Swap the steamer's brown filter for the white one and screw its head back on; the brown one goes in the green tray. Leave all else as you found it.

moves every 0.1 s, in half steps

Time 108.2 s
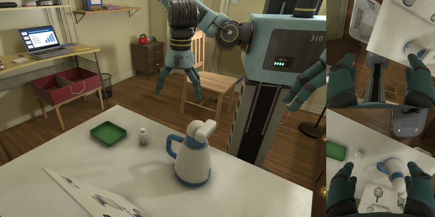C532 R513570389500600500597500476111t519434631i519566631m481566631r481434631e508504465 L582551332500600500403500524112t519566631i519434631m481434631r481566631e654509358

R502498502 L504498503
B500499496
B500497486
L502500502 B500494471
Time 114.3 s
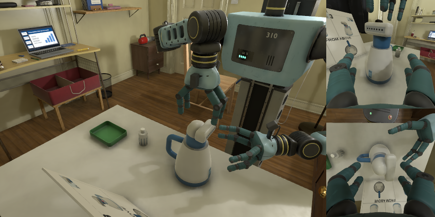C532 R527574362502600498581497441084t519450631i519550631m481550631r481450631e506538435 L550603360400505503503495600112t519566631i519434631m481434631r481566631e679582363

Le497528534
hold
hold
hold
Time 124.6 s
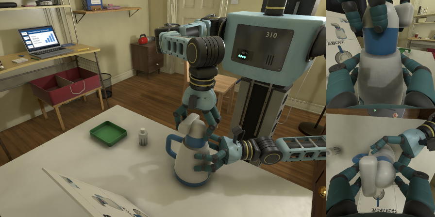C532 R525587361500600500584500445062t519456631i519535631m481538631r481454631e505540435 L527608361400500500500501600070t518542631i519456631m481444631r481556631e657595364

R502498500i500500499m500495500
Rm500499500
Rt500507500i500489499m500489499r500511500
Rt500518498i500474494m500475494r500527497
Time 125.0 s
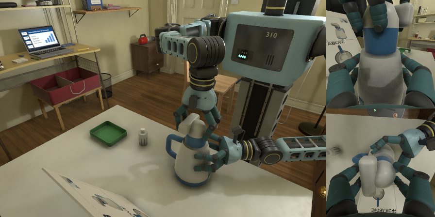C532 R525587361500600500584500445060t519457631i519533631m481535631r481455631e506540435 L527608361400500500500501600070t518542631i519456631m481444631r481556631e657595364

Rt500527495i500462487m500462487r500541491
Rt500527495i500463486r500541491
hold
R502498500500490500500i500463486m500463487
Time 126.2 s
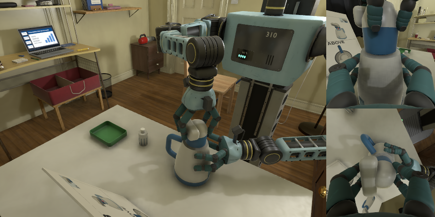C532 R524587360501600500591499541057t519459631i519532631m481534631r481457631e506539434 L527608361400500500500500600070t519542631i519456631m481444631r481556631e657595364

R505498495498356500500
R507498495498356502500
R507498495498356502500
R509498495500354502500
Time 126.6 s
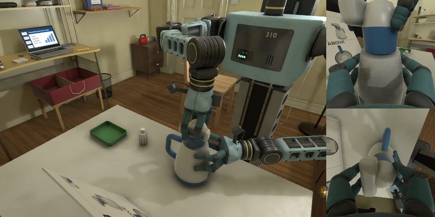C532 R525587360500600500535500594056t519459631i519532631m481534631r481457631e507539434 L526608361400500500500501600070t519542631i519456631m481444631r481556632e657595364

R509498497500354500500
R510498498498354500500
R510498499498356500500
R510498501498366500500
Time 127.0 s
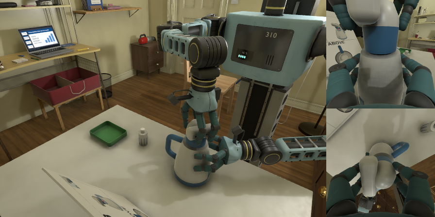C532 R525587359500600500457499590056t519459631i519532631m481534631r481457631e507538433 L526608360400500500500501600070t519542631i519456631m481444631r481556632e657595364

R510498503498378500500
R510498503498402500500
R510498503498424500500t499522497i500466488m500466489r500536493
R508498503500452498500t500510499i500484497m500484497r500516499
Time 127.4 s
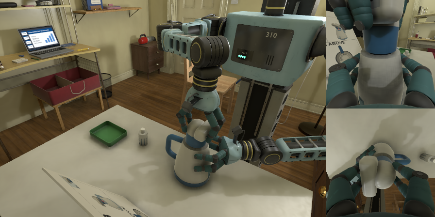C532 R526586359499600500417499556057t519459631i519532631m481534631r481457631e507538433 L527608360400500500500501600070t519542631i519456631m481444631r481556632e657595364

R506496503500474498500t500499500i500501500m500501500r500499500
R504484503t500497500i500503500m500502500r500497500
R503464505t500496500i500504500m500504500r500495500
R503444505498508500500t500489500i500516500m500515500r500489500
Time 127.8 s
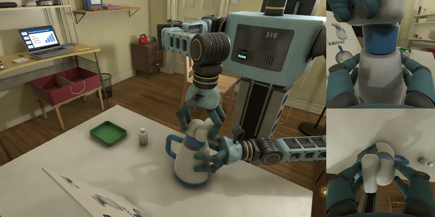C532 R526584359500600500413500550065t519456631i519537631m481538631r481454631e507537433 L526608360400500500500501600070t519542631i519456631m481444631r481556632e657595364

R503432505498526500500t500492500i500518499m500515499r500491499
R502444502500562500500t500496500i500513500m500511500r500497500
R502464502500598500500i500505500r500502500
R502484502500626500500m500501500r500503500
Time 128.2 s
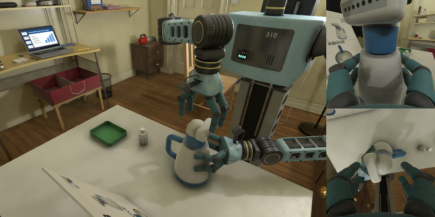C532 R526575359500600500437500577085t519449631i519551631m481551631r481449631e508532433 L527608360400500500500501600070t519542631i519456631m481444631r481556632e657595364

R502494502500640500500i500499500e502506498
R502498502500646500500
R502500502500648500500
R501500504500650500500
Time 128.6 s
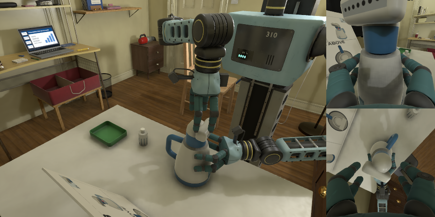C532 R527575359500600500512500599084t519450631i519550631m481550631r481450631e508533433 L527608360400500500500501600070t519542631i519456631m481444631r481556632e657595364

R501498504500650500500
R501498504500648500500 Lm500542498r500461499
R502498502500648500500
R502500502500648500500
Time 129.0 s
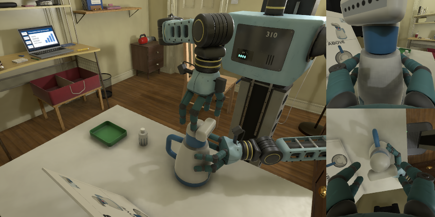C532 R527575359500600500581500558084t519450631i519550631m481550631r481450631e508533433 L527608360400500500500501600070t519542631i519456631m481444631r481556631e657595364

R502500502500648500500
R501500504500648498500
R499500504500648498500t500503500i500497500m500498500r500502500
R500516502500628500500t500506500i500495500m500495500r500505500
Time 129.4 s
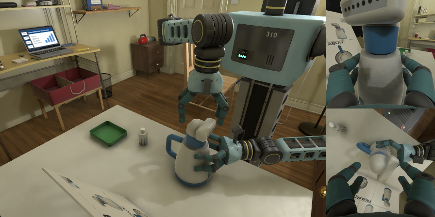C532 R527575360501600500598500480082t519451631i519549631m481550631r481451631e508533433 L527608360400500500500501600070t519542631i519456631m481444631r481556631e657595364

R502538502500598500500i500495500
R502556502500560500500t500506500i500495500m500495500r500505500
R502562502t500506500i500495500m500495500r500505500
R502550502t500505500i500495500m500495500r500505500
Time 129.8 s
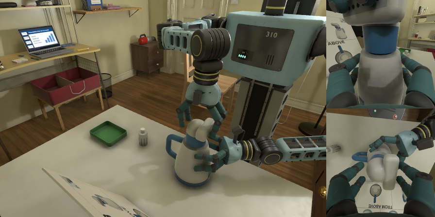C532 R527584359500600500585500448069t519458631i519544631m481544631r481456631e507536433 L527608360400500500500501600070t519542631i519456631m481444631r481556631e657595364

Rt500505500i500495500m500495500r500505500
Rt500505500i500495500m500495500r500505500
Rt500505500i500500501m500495500r500505500
R499500504t500505500i500501500m500499500r500505500
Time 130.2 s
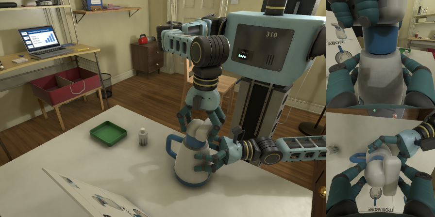C532 R527586359501600500585500447063t519463631i519542631m481541631r481461631e507538433 L527608360400500500500501600070t519542631i519456631m481444631r481556631e657595364

Rt499500500r500501500
R500500502500496502500t500508499i500485499m500487499r500512499
R502500502500484502500t500517497i500469495m500470495r500526495
R502500502500466500500t500526493i500457488m500458488r500539488
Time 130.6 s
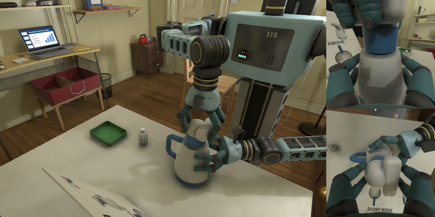C532 R527586360500600500587500451059t519465631i519541631m481539631r481463631e507538433 L527608360400500500500501600070t519542631i519456631m481444631r481556631e657595364

R501498504500442500500
R501498506500416500500
R499498506500392500500
R497498506500372500500
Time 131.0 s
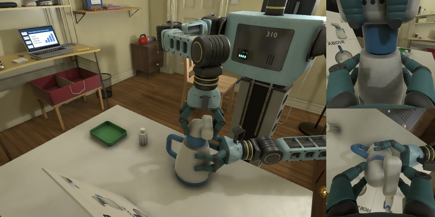C532 R527586360500600500600500496058t519466630i519540631m481539631r481464631e507538434 L527608361400500500500501600070t519542631i519457631m481444631r481556631e657595364

R497498506500362500500
R497498506500356500500
R495500505500356502500
R495500503500354502500
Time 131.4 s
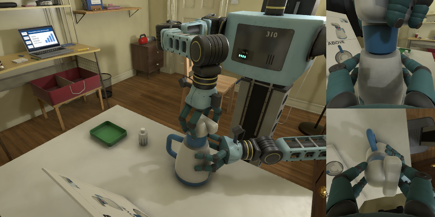C532 R527586361500600500574500568058t519466630i519540631m481539631r481464631e506538434 L527608361400500500500500600070t519542631i519456631m481444631r481556631e657595364

R495500503500354502500
R496500501500354502500 Lr499462499
R496500501500356502500
R496498499500356500500
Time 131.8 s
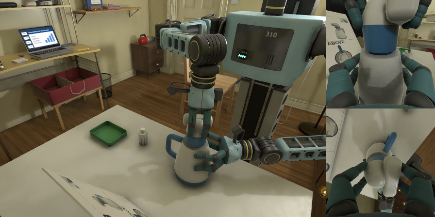C532 R525586362499600500503500600058t519466630i519540631m481539631r481464631e505537435 L527608361400500500500501600070t519542631i519457631m481444631r481556631e657595364

R498500500500354500500
R500500498500358500500
R500500498500370502500
R500500498500388502500
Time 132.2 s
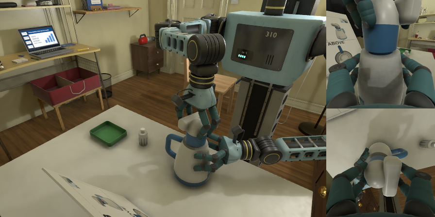C532 R524586361499600500433499574058t519466630i519540631m481539631r481464631e505537435 L526607361400500500500501600070t519542631i519457631m481444631r481556631e657595364

R500500498500414500500
R500500498500438500500t499516497i500472495m500473495r500525494
R502500500500464500500t500504500i500493500m500493500r500506500
Rt500498500i500502500m500502500r500498500
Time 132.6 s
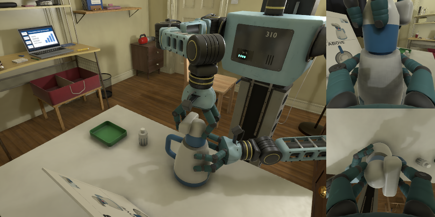C532 R524586361499600500412499548060t519465630i519541631m481540631r481463631e505537435 L526608360400500500500501600070t519542631i519457631m481444631r481556631e657595364

Rt500497500i500504500m500504500r500497500
Rt500492500i500506500m500506500r500493500
Rt499484500i500513500m500513500r500485500
Rt499486500i500511500m500510500r500488500
